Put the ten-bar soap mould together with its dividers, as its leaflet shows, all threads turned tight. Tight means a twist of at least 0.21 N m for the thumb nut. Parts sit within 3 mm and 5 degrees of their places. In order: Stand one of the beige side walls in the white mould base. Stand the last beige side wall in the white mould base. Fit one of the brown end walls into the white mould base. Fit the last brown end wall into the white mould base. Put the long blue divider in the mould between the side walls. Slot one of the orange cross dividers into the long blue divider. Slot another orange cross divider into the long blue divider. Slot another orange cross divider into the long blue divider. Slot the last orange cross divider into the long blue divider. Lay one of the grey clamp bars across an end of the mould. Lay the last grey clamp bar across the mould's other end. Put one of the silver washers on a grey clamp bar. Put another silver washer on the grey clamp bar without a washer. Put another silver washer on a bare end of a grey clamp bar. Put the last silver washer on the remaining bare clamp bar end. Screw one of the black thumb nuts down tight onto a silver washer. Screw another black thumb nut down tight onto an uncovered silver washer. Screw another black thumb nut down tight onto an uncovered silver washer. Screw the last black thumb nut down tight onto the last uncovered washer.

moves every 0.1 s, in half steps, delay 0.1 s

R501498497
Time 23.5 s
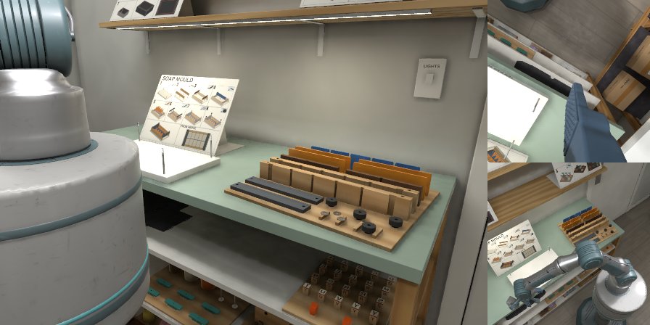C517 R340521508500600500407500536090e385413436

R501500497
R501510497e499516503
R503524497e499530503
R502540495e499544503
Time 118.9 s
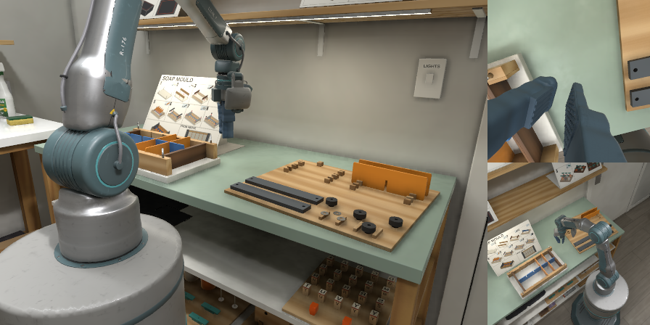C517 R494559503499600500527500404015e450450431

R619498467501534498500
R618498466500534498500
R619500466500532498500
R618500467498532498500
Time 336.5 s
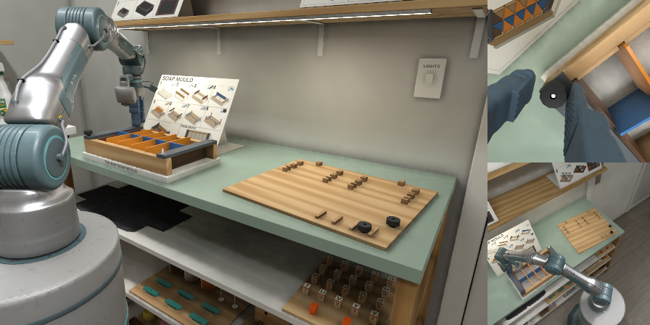C517 R398566578499600501507501400038e398484484

R513498506500396500500
R508496506500416500500
R503496505500444500462
R500496500500472500500
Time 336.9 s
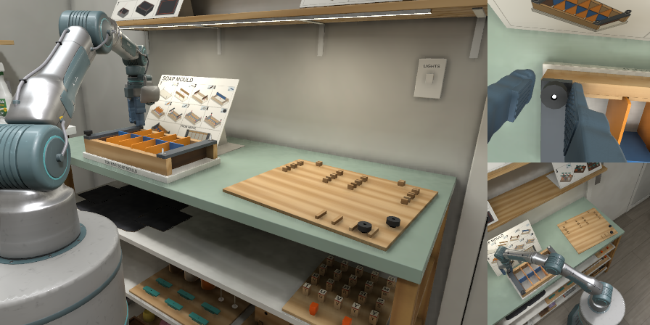C517 R400566580500600500576500434038e399487486

hold
hold
R501498494502516499500
R498498494502538499500
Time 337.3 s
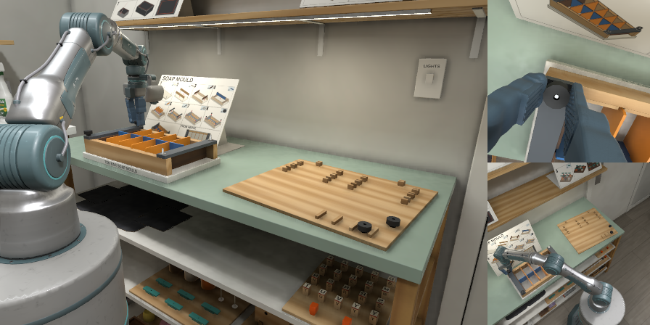C517 R400566580500600500580500440026e399487486

R495498491500568500500
R492498491501594501500
R489498491502610501500
R488498493501616503500
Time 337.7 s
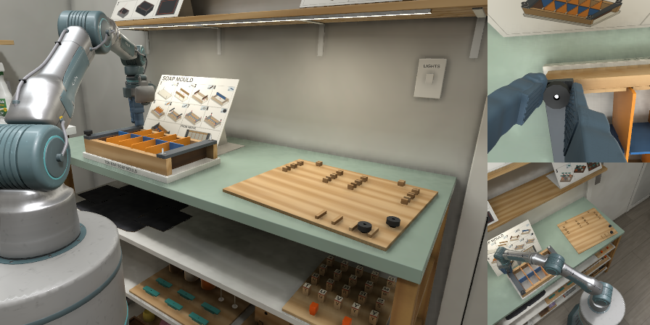C517 R399566579500600500547500412026e398486485

R489496497499616502500
R488496499500616502500
R490496501500616500500
R491496503500616500500
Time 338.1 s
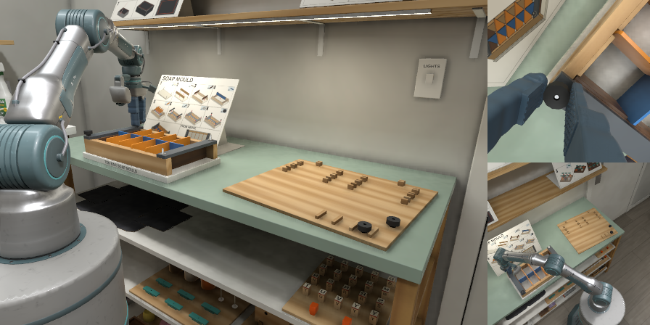C517 R396566579500600500458500409025e397486485

R491498505501616502500
R493498507503616500500
R497498508503616500500
R499496508502616501500
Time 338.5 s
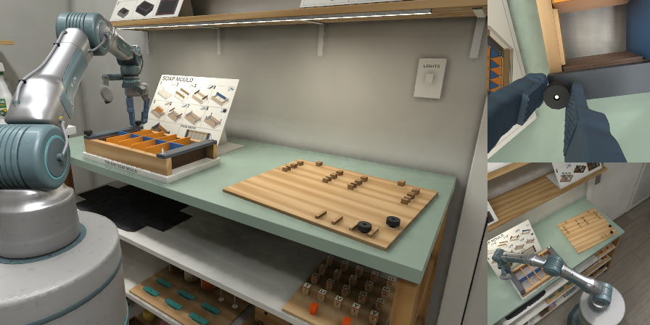C517 R394566581500600500409500459025e396487486

R502496509502616500500
R504496508502618500500
R505498507502618500500
R509498507500616500500
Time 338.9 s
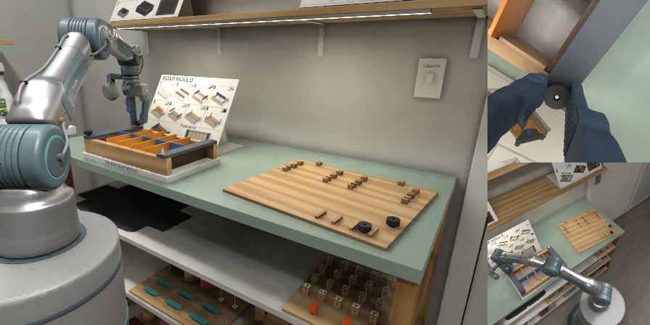C517 R394566583500600501408500539025e396490488

R511498505500616500500
R511496502501616499500
R513496501501616498500
R513498498500616500500
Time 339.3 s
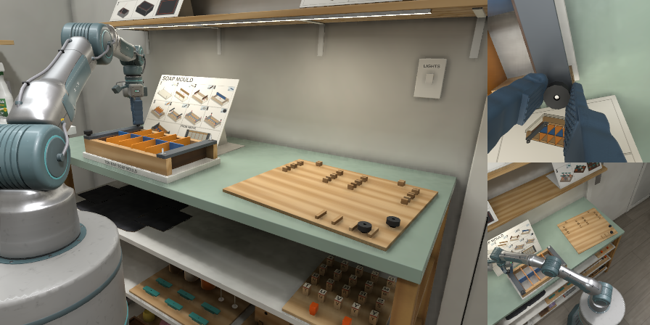C517 R396566585500600500476500597025e398493490

R513498496502616500500
R514498493502616500500
R512498490500616500500
R511498487499616498500
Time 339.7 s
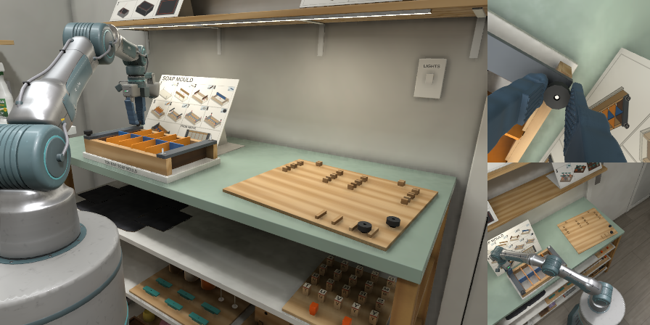C517 R399566585500600501546499589025e399492490

R508496488499606498500
R506498487500586500500
R503496490500556500500
R503496493500526500500
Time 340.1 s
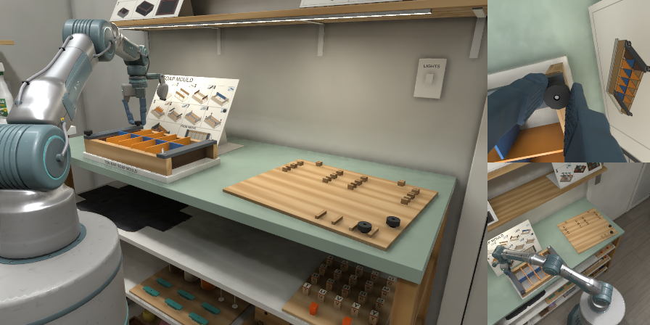C517 R400566583500600501594500535025e399490488

hold
hold
R501496496498500500513
hold
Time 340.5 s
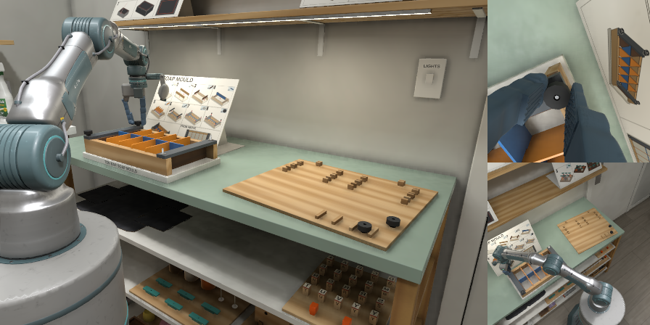C517 R400566583500600501597500524025e399490488

hold
hold
R500498498500496500500
R502498500500474500500
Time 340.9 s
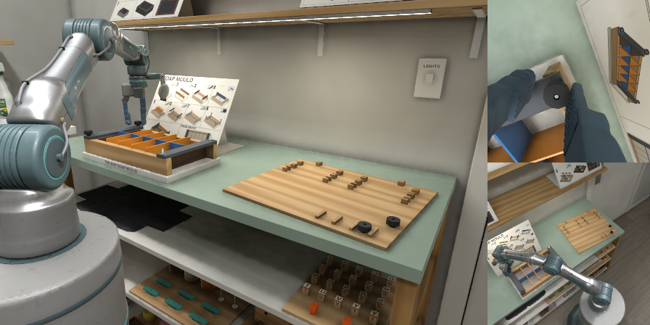C517 R400566583500600500597500524038e399490488

R503498505502448500500
R500496508502418501500
R494496508500398500500
R488498507500386500500
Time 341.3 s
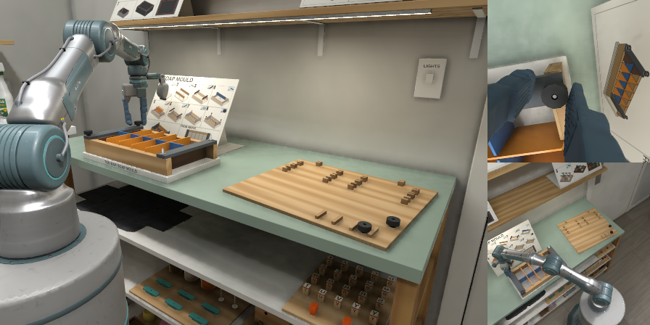C517 R400566585500600501578499562038e399493490

R487500504500384500500
R488496501500384500500
R487496499500384500500
R485496497500384500500
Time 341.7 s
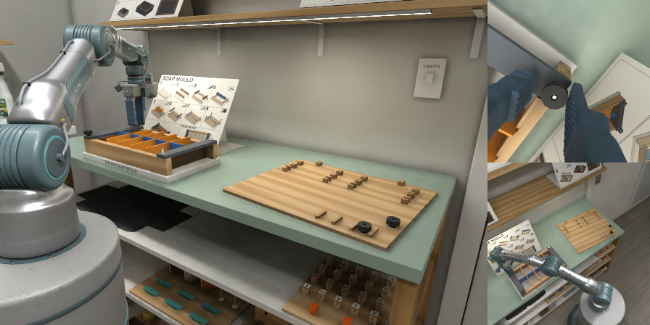C517 R398566586501600500508500600038e398494491

R486498494500384502500
R488496489500384502500
R489496486500384500500
R490496483500384500500
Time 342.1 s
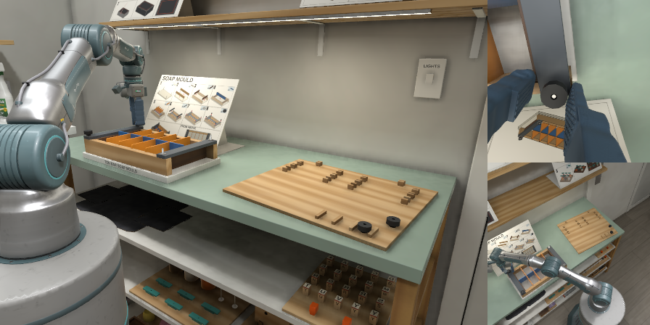C517 R395566585500600501432500574038e396492489

R494498481500384500500
R499498482500384500500
R500496481500384500500
R504496481500384500500
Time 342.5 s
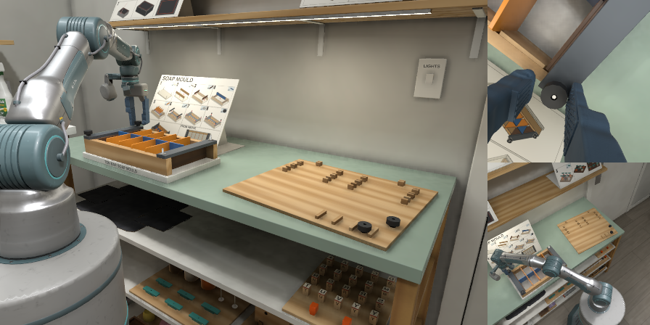C517 R393566582500600501400500500038e396488487

R508496483500384500500
R509498484498384499500
R511498485498384499500
R513496488500384500500
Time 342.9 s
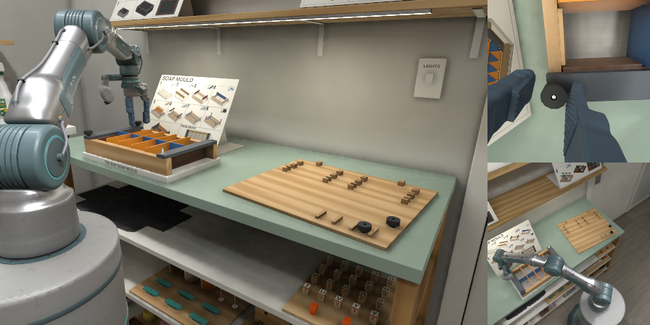C517 R394566580500600501425500434038e397485485

R516494491500384500500
R517496494500384500500
R516498498498384500500
R516498499500384500500
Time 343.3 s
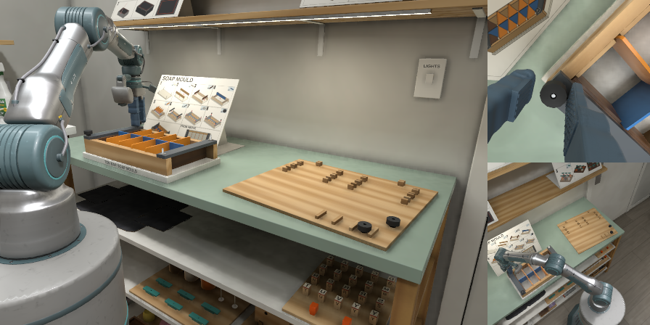C517 R398566578499600501507501400038e398485484

R516498503500388498500
R511496504501404498500
R506498506500428500462
R502498504500460500500
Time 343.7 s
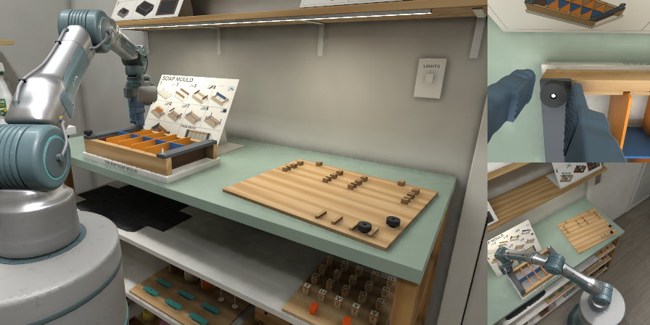C517 R400566580500600500572500431038e399486486

hold
R500496497500498500500
R502496496501504502500
R501496494501524502500
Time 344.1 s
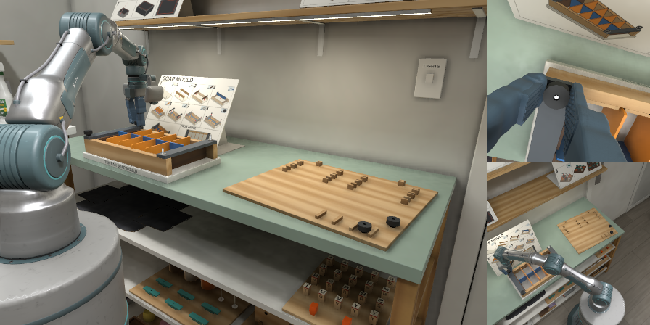C517 R400566580500600499580500440026e399487486

R497496492502550499500
R495496491502580499500
R491496492500602500500
R490496493501610503500
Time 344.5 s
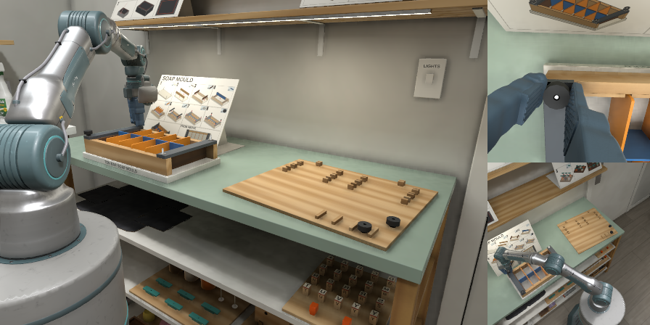C517 R399566579500600500549500413026e398486485

R489496495501612503500
R488496497500612500500
R490496500500612500500
R490496502500612502500
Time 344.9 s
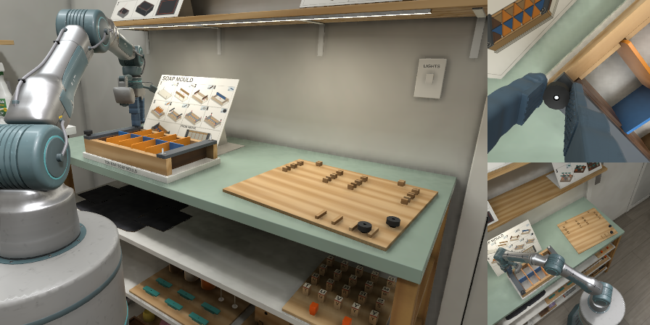C517 R397566579500600500482500402025e398485485

R491496504503612501500
R492496506503612501500
R494496506501614501500
R497496508502614501500
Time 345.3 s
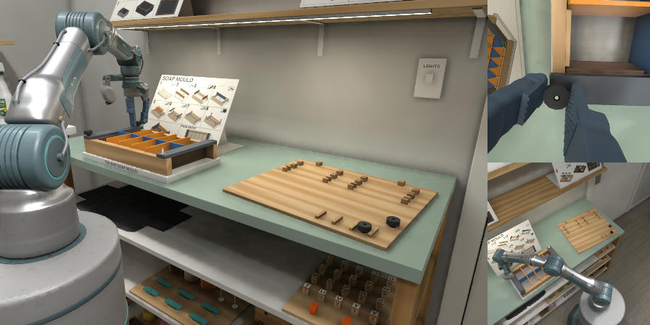C517 R395566581500600500412500453025e397487486

R499496508502612501500
R502496509502612500500
R504496508502612500500
R506496507502614500500
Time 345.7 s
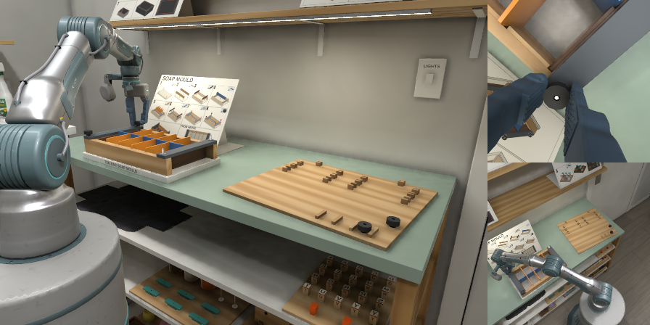C517 R394566583500600500402500520025e396490488

R509496507502614499500
R511496505502614499500
R511496503501614499500
R513496501500614500500
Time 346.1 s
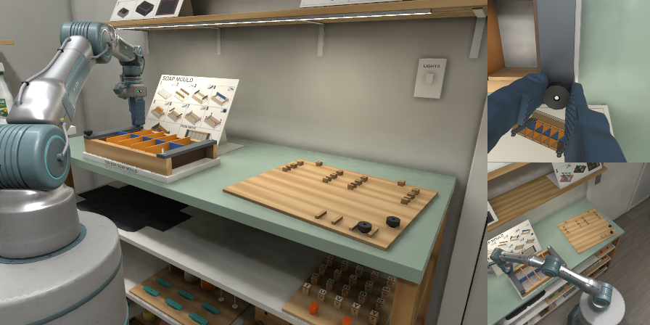C517 R396566585500600500454500589026e397493490

R516496498500614500500
R518498493500614500500
R514498492502612500500
R510496491500594500500
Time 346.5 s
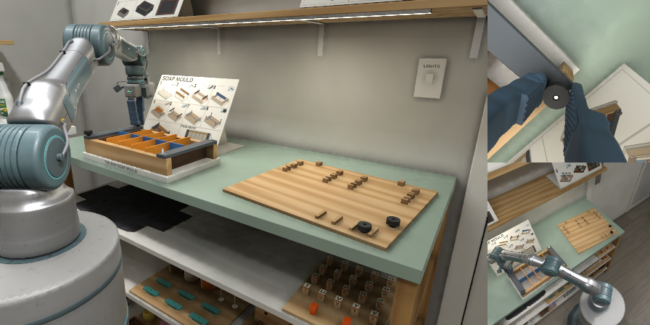C517 R398566585500600501531499595026e398493490

R507498490499572498500
R503498491499542498500
hold
hold
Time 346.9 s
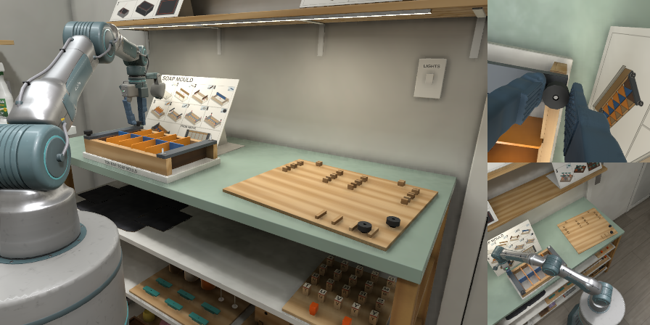C517 R400566585501600501568499573027e399492489

hold
R500498494499510501500
R502498493499520501500
R504498493500526500500
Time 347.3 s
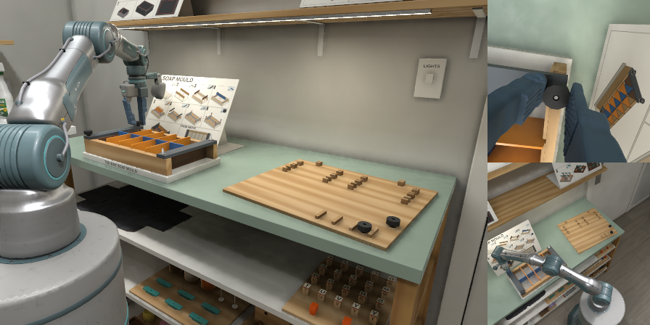C517 R400566585501600501570499571026e399492489

R504498493500524500500
R502498494500516500500
hold
hold
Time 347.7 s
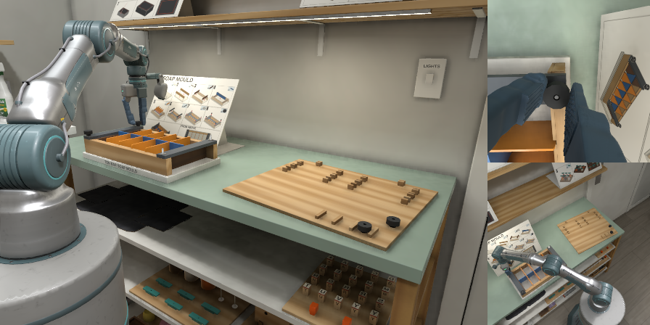C517 R400566584501600500581499558025e399491489

R501498496500510500500
R502498494500520500500
R502498494500526500500
R504498493500526500500
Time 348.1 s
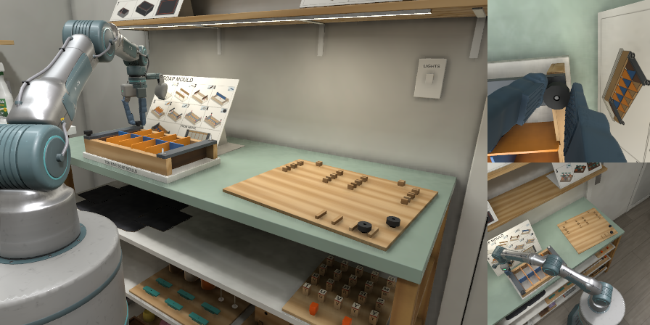C517 R400566584501600501585499553025e399491489

R504498493499518502500
hold
R501498494500504500500
hold
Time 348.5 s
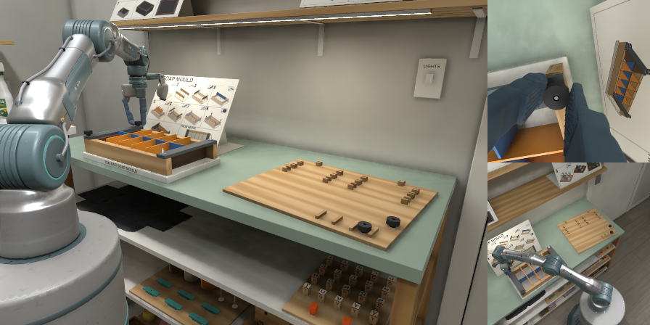C517 R400566584500600500590500543025e399491489

hold
R503498495500502500510
hold
hold
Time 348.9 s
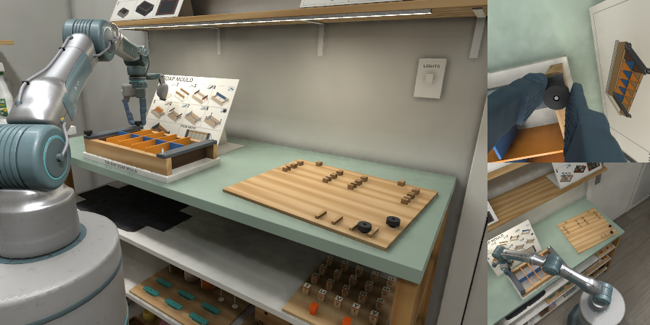C517 R400566584500600501590500543026e399491488

R499496497
R499492497
R501472498
R507452494500498500500
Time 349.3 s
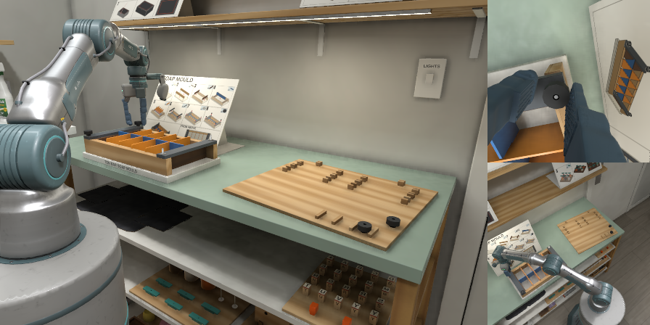C517 R400565584500600500591500542036e399491488

R525448479500492500500
R547462456500486500500
R571480432500478500500
R585490416500472500500
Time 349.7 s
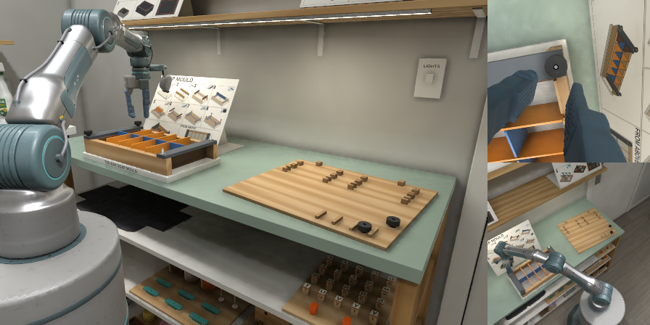C517 R409557576500600501586499550036e403481481

R592498410500470500500
R592498410500468500500
R594498410498468499500
R594498409497468500500
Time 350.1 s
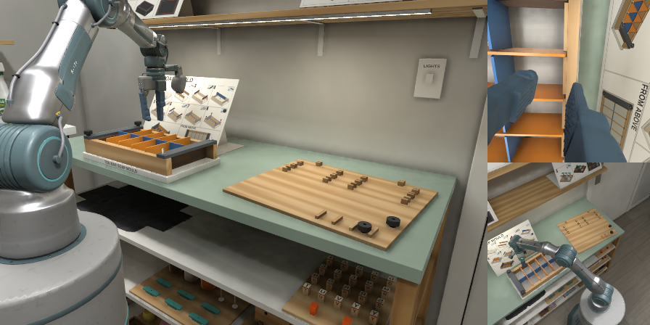C517 R427557559500600501573499568036e410468468

R594498408497470500500
R595498409500470500500
R593498409500470500500
R592498409499468498500
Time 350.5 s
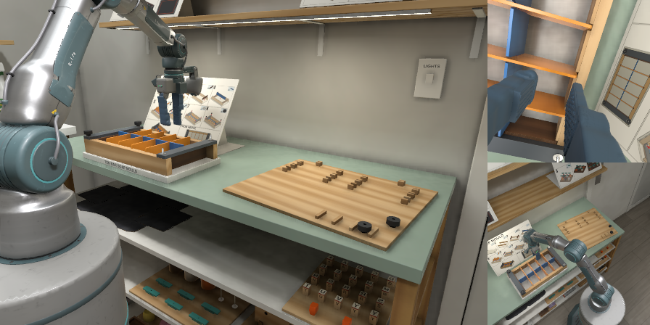C517 R447558540499600501556500583036e417460456

R593498409499468498500
R592498409499468498500
R593498410499470498500
R592498412497470499500
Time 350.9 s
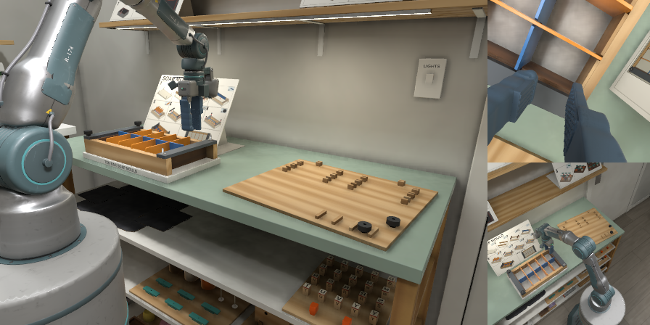C517 R466558522500600501536499593036e423456445

R591498410497468499500
R592500410497468499500
R592498409499468498500
R592500412500470498500
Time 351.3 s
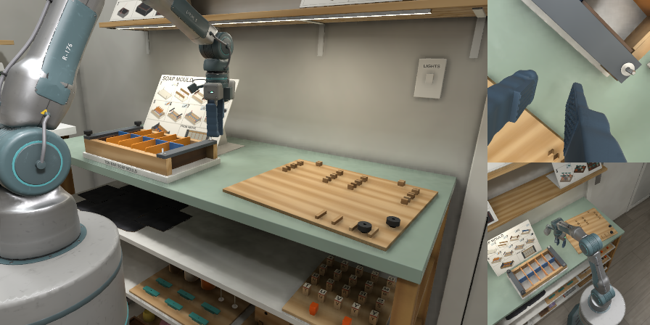C517 R485558504500600500515500599036e429455438

R592498411500470498500
R592500411498468500500
R592498410498468500500
R592500412498470498500
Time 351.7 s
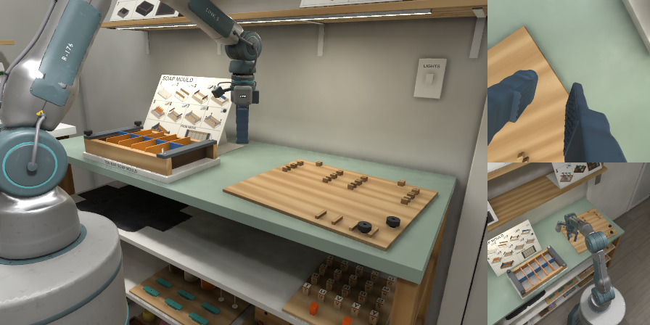C517 R504559486499600501492499600036e436456432

R591498411498470498500
R590498411498468498500
R592500411500468498500
R592500411500468498500
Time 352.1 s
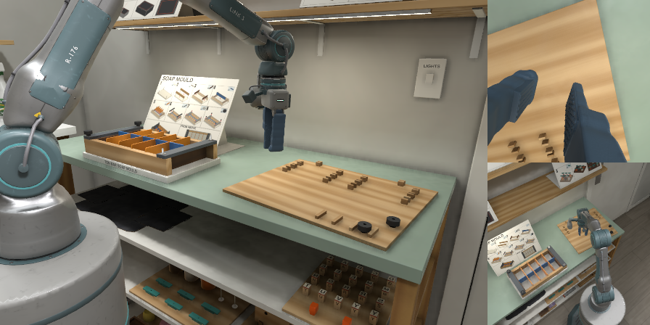C517 R521559470500600500473500596036e443457428

R592498411499470497500
R590498412498470499500
R591500411498470499500
R591500411499468497500
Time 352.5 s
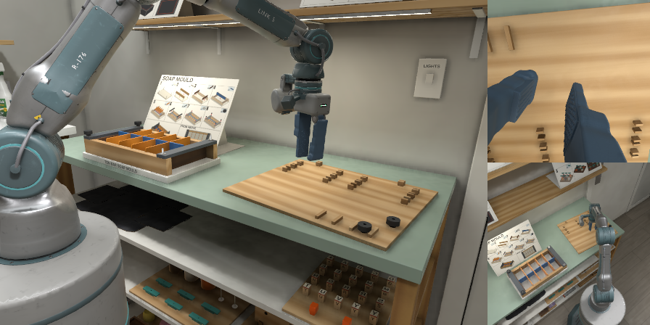C517 R543559450499600501450499587036e457464421

R592500412499468497500
R591498411499468497500
R591500410498470499500
R590502411498470499500
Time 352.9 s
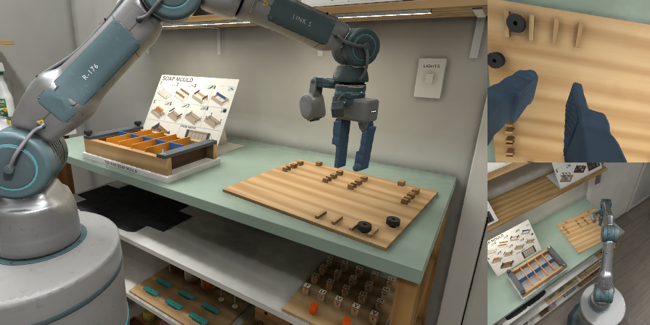C517 R562559432500600501432499573036e470475415

R586516416499470499500
R577534425500474497500
R550564451500484497500
R521582478499492498500
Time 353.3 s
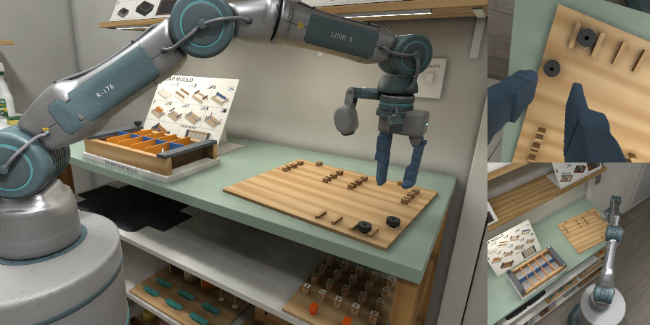C517 R578567417500600501420499560036e483490409

R500572497
R496544501
R497518500
R497504500
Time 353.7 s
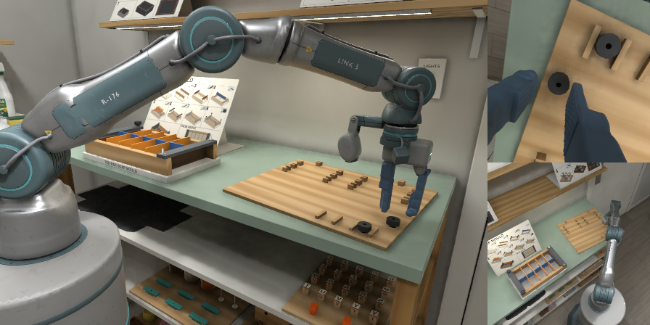C517 R578577417500600500419500559036e485493409

hold
hold
hold
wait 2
R493498500
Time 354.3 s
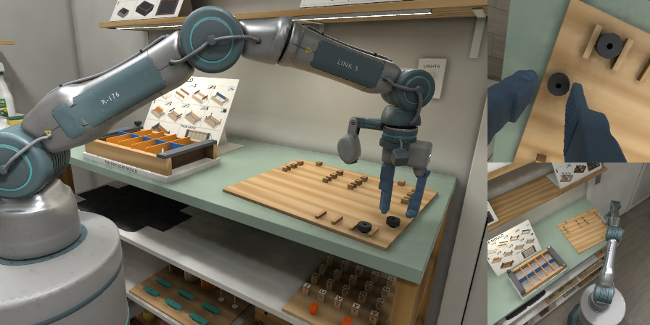C517 R578578417500600500419500559036e485493409

hold
hold
hold
R499512498
R498528497
